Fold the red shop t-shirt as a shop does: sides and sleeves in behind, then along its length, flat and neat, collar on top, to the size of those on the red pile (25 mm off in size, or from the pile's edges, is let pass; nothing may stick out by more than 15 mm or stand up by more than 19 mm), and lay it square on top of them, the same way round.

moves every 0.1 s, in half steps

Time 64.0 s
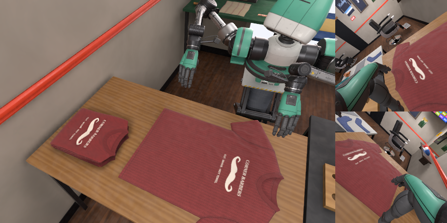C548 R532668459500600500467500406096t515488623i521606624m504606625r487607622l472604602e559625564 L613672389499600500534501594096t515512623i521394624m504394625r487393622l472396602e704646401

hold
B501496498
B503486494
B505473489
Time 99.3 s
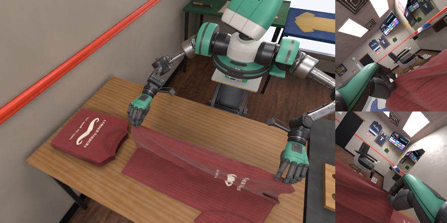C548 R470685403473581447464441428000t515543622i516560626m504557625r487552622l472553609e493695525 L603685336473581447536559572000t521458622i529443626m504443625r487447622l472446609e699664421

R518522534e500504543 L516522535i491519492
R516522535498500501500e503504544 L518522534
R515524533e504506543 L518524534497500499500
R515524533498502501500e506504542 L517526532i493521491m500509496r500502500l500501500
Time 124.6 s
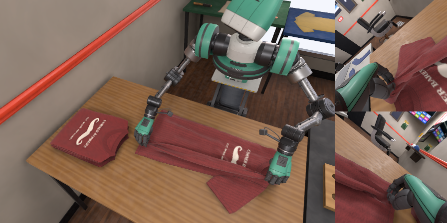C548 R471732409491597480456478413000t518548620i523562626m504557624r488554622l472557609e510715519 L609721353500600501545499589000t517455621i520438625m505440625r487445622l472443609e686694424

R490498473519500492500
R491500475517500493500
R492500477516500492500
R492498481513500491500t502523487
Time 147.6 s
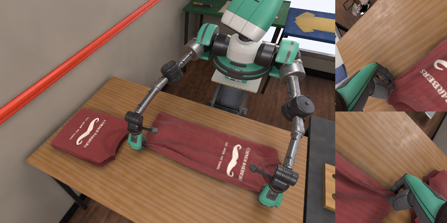C548 R469731407525583549462555426000t516542623i516558625m504556625r487551621l472553609e508670474 L602732340524584549538445575000t517455621i520439625m505441624r487445622l473444609e642672407

R493500490492500503500 L496500493492500503500
R493500490491500504500 L497500492492500503500
R493500490491500504500 L497500492492500503500
R494500492493500504500 L498500494493500504500
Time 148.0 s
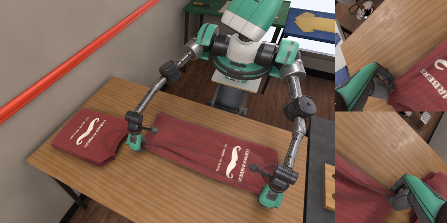C548 R468731405522587544461550422000t516542623i516558625m504556625r487551621l472553609e506672476 L601732338523587545539450577000t517455621i520439625m505441624r487445622l473444609e644673407

R496500493495500503500 L497500495495500503500
hold
hold
hold
R500500500
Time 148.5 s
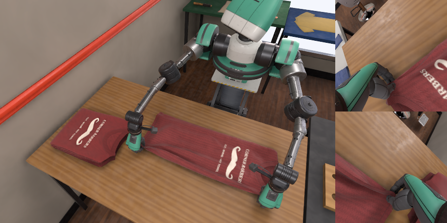C548 R468731404521588543461548422000t516542623i516558625m504556625r487551621l472553609e505672477 L601732338522588543539452578000t517455621i520439625m505441624r487445622l473444609e645674407

L500500500498500501500t502477488i500519493m500508497
R499498498498500501500t502523489i504482493m501493497r500502500l500501500 L500500500497500502500t501482492i500516495m500506498
R499498498496502501500t500506498i504491497m500499499r500506500l500505500 L500498500497500502500t501484493i499515495e516498499
R499498498496502501500t499493501i503500499m500503500r500509500l500508500 L500496500497500502500t500490495i499511496m500504498r500499500l500498500e516496499
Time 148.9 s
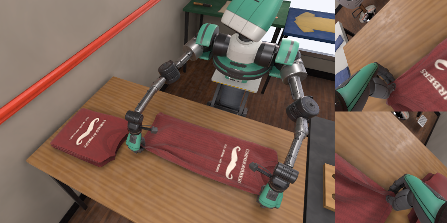C548 R467731404521589541460546421002t517541623i520558626m504557625r487555621l472556609e504673477 L601732338521589542540454579001t517456622i521439626m504441625r487445622l473444609e647674407

R499498498496500501500t497493501m500502500r500506500l500506500 L499496498494500502500t498502500i500505498m500501499r500496500l499495500e513498498
R499496498495500503500t497489501i501506500m500506500r500507500l500507500 L501498497t498512502i500499499m500497500r500492500l500494500
R501494497495500503500t498493501i501504501m500503500r500503500l500504500 L501496497497500502500t498511502i500498500m500498501r500494500l500495500
R501496497497500502500t500493500i500506500m500506500r500506500l500506500 L499496498497500502500t499514502i500493501m500494501r500493500l500493500
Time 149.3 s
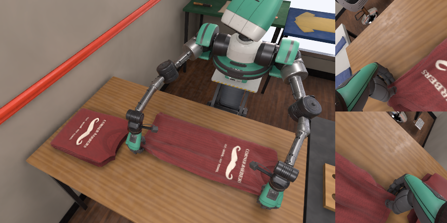C548 R467730403520590539459543420017t514530625i521562625m504562625r487562621l472564609e502674480 L601731337519590539541457580014t515467624i521439625m504438625r487438622l473437609e649674407

R499496498497500502500t500498500i500502500m500502500r500503500l500503500 L499496498495500503500t500506501i500497501m500497501r500497500l500496500
R499496498497500502500t501496500i500505500m500505500r500506500l500506500 L499496498t500506500i500494500m500494500r500494500l500493500
R499496498496500501500t500498500i500503500m500503500r500503500l500503500 L500496500497500502500t500501500i500499500m500498500r500498500l500498500
R499496498496500501500t500495500i500506500m500506500r500506500l500506500 L499494498497500502500t500505500i500494500m500494500r500494500l500494500
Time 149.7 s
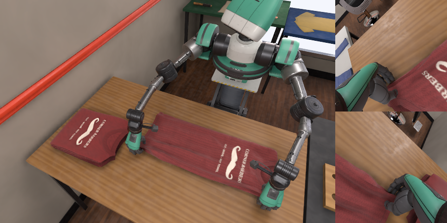C548 R467730402519591536459541418026t515526624i521567625m504567625r487568621l472570610e501674482 L601731337518591536541460582025t515474624i521434626m504433626r487432622l472431609e652674407

R499496498497500502500t500498500i500502500m500502500r500502500l500502500 L501496497495500503500t500501500i500498500m500498500r500499500l500498500
R499496498495500503500t500494500i500506500m500506500r500506500l500506500 L499496498t500506500i500493500m500494500r500494500l500494500
Rt500498500i500502500m500502500r500502500l500502500 L499498498496500501500t500502500i500499500m500499500r500499500l500499500
R499498498496500501500t500493500i500506500m500506500r500506500l500506500 L499496498496500501500t500507500i500494500m500494500r500494500l500494500
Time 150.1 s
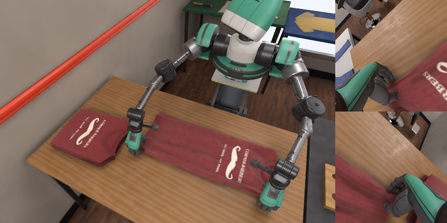C548 R467730402517593534458538417036t515522624i521572625m504572625r487573621l472575610e500675484 L600730336517593533542463583035t515478624i521428626m504428626r487428622l472426609e654675407

R498496497494500502500 L501496497495500503500i500495500m500495500r500495499l500495500
R496496491492500506500 L496498491492500506500
R493496483488500508500 L491498482487498506500r500498500
R487496477484500508500 L487496477484500508500
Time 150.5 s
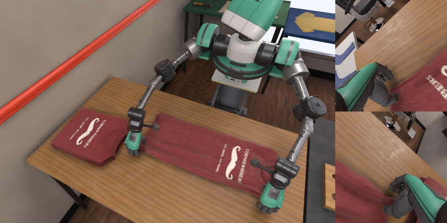C548 R465729399513595527457530415045t515517624i521576625m504576625r487577621l472579610e499676486 L599730333513595527543470585044t515483624i521423626m504423626r487423622l472421609e655675407

R485494474479500509500 L486494476481500510500
R486492476479500509500e488502515 L488492474481500510500
R490490478481500510500 L488488479481500510500
R492486484482500509500 L493486486482500509500
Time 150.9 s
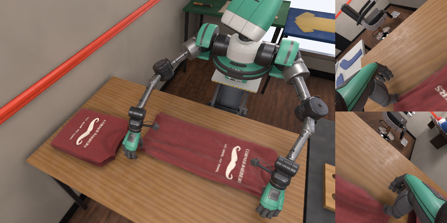C548 R462727393507599513455515412045t515517624i521576625m504576625r487577621l472579610e497677488 L596728328507599513544485588045t515483624i521423626m504423626r487423622l472421609e658677407

R494482492484500508500 L496484491482500509500
R498474497484500508500 L499476496484500508500
R499468498486500507500 L499466498486500507500
R500460500487500506500 L500460500487500506500
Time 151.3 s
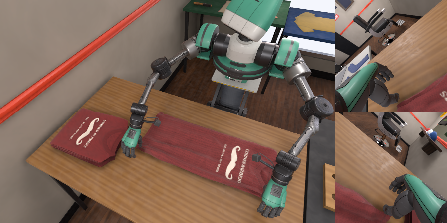C548 R462722392501600503455503411045t515517624i521576625m504576625r487577621l472579610e493678494 L595722326501600502545498589045t515483624i521423626m504423626r487423622l472421609e664677408

R500456500489500505500 L500456500490500507500
R500454500491500504500 L502454499492500506500
R500454500492500503500 L500454500495500503500
R500458500 L500458500497500502500e508480497
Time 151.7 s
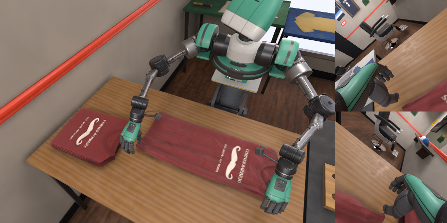C548 R462713392498600496455496411045t515517624i521576625m504576625r487577621l472579610e491676498 L595713326498600496545504589045t515483624i521423626m504423626r487423622l472421609e668675408

R500464500498500501500 L499464498497500502500
R500478500 L500478500
R500492500
hold
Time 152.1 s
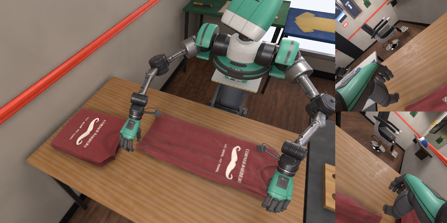C548 R462709392498600496455495411045t515517624i521576625m504576625r487577621l472579610e491675498 L595709326497600495545506589045t515483624i521423626m504423626r487423622l472421609e669673408

hold
Ri500501500
Rt516505501i500511500m500505501r500501500
Rt541528493i502533495m500521503r499513501l499504499
Rt551550477i504554482m500545498r498537497l496514497
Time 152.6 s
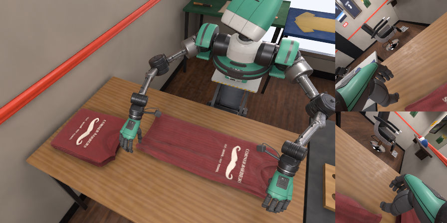C548 R462709392498600496455495411048t534524625i522591625m504585627r487581622l472580609e491675498 L595710326497600495545505589045t515483624i521423626m504423626r487423622l472421609e669673408

Rt535564461i504547477m500559484r496555484l491529488
Rt496564455i503527482m500546480r497546480l491533482
Rt485541470i502510491r498523486l493524484
Rt487517488i501508492m501510491r499510491l497511491
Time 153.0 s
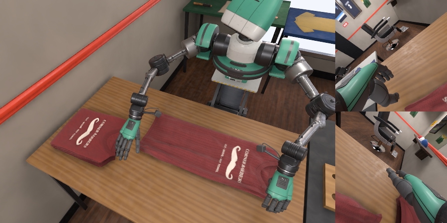C548 R462709392498600496455495411026t561600576i526638603m504645610r483638605l462616593e491675498 L595710326497600495545505589045t515483624i521423626m504423626r487423622l472421609e669673408

Rt494503499m501508492r499507493l498507493
Rt498501500i500503496m500506494l499505495
Rt497501500 Lt516494501i501490500m500495501r500499500
Rt495502500 Lt542473493i502466494m500483502r499488501l499496499
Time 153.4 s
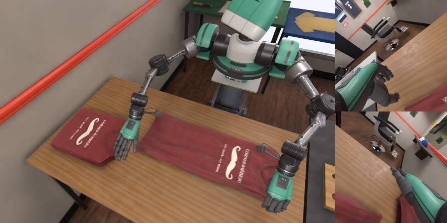C548 R462709392498600496455495411029t556604574i527643597m504653602r482645598l460623585e491675498 L595710326497600495545505589046t519482625i521421626m504422626r487423622l472421609e669673408

Rt499500500l500500499 Lt551451477i504448483m500449495r498466498l495483496
Rt501500500 Lt534437460i504452476m500434479r496448487l491472489
Lt503440456i503473482m500454480r496450476l490466480
Lt486460471i502489491m500476482l494477484
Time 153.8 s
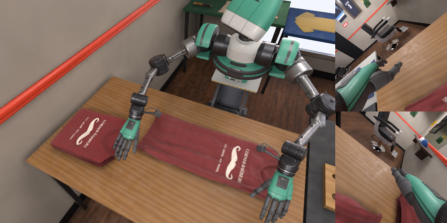C548 R462709392498600496455495411029t555604575i527643597m504653602r482645598l460623585e491675498 L595710326497600495545505589041t571416587i526364604m504356611r483369610l463392598e669673408

Lt490483487i501493493m500490491r499487488
Rl500500501 Lt492494497m500494494r500495495l499494494
R501500502498500501500 L499500503t495498500
R506508508493500504500 L503508512492500503500m500498498l499497497
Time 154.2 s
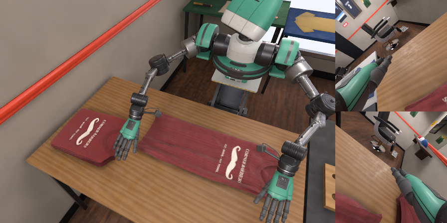C548 R462709392498600495455495411029t555604575i527643597m504653602r482645598l460623585e491675498 L595710326497600495545505589029t558397574i527357598m504348604r482355598l461378586e669673408

R511516517486500507500 L507516522486500507500i500499499m500497497
R517524522481500510500l500500499 L509522532482500509500
R521528524478500510500 L509526535479500512500m500498497
R522534526478500510500l500500499 L508532538478500510500m500499499
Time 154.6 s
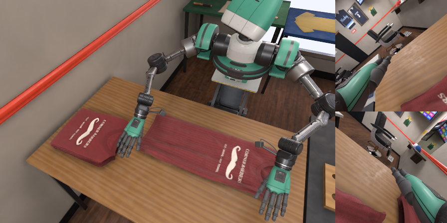C548 R465714395491598483456481412029t555604575i527643597m504653602r482645598l460623585e488680509 L597714331491598483544519588030t555396575i527356597m504346601r482355598l460377585e679676412

R522538526476500511500e491516563 L509538539479500512500m500501501
R522544526479498512500 L511542538479500512500
R522546526481498510500 L512544536481500510500m500501501
R519548526484500508500 L509546532484500508500
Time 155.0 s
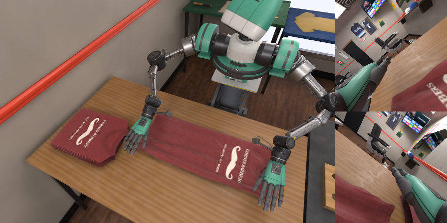C548 R469722400483593468458464417029t555604575i527643597m504653602r482645598l460623585e487684521 L598722339484593468542536583030t555396575i527356597m504347602r482355598l460377585e689681418

R517550522486500507500 L507546529486500507500
R513550520491500504500l500500501 L506548527489500505500
R512550518495500503500 L507548522495500503500
R509546513 L508548516498500501500
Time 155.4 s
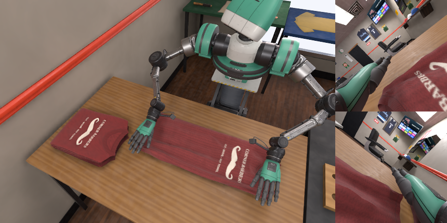C548 R471732404480590461460456420029t555604575i527643597m504653602r482645598l460623585e489689527 L599732344480590460540544580030t555396575i527356597m504346602r482355598l460377585e693686423

R508546512 L506546513e502512506
R504544509 L504544509
R504540509 L503540508
R504534507 L503536508
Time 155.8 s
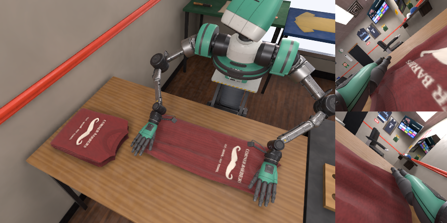C548 R473742406480590461460456420029t555604575i527643597m504653602r482645598l460623586e491693529 L600742346480590460540544580030t555396575i527356597m504346602r482355598l460377585e693689424

R503528505 L503530505
R502518503 L503516501
hold
L500500500
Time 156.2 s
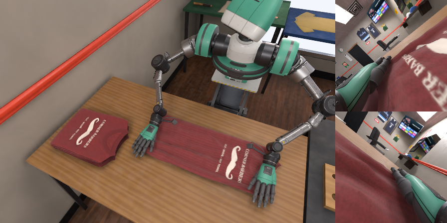C548 R473746407479590460460455420029t555604575i527643597m504653602r482645598l460623586e492695529 L601746347480590460540544580030t555396575i527356597m504346602r482355598l460377585e692691425

hold
hold
R500504500 L500504500
R500508500 L500510500
R500510500 L501514502
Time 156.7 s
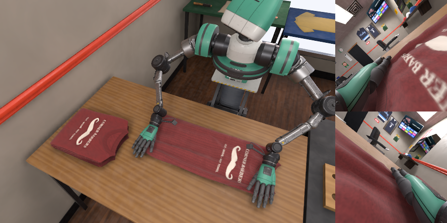C548 R473747407479590461460456420029t555604575i527643597m504653602r482645598l460623586e492696529 L601747347481590460541544580030t555396575i527356597m504346602r482355598l460377585e692691425

R500508500 L501512502
R501508502 L500512500
R501508502 L500514500
R500510500 L501514502
